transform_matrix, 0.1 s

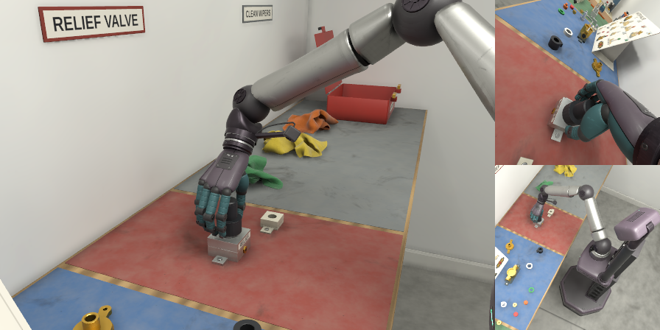R 601 -41 66, 2 0 -100, -4 100 0, 58, tips 15 10 124, 21 83 125, 5 84 125, -13 83 121, -28 86 110. Camera 201 579 461, 47 -81 -35, -86 -50 0
matrix: -0.999 -0.039 0.017 0.601 -0.039 0.999 0.000 -0.041 -0.017 -0.001 -1.000 0.066; gripper: 0.058; thumb: 0.015 0.010 0.124; index: 0.021 0.083 0.125; middle: 0.005 0.084 0.125; ring: -0.013 0.083 0.121; little: -0.028 0.086 0.110

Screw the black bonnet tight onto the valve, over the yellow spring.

matrix: -0.834 -0.552 -0.003 0.600 -0.552 0.834 0.001 -0.046 0.002 0.003 -1.000 0.064; index: 0.021 0.084 0.125; middle: 0.005 0.085 0.125
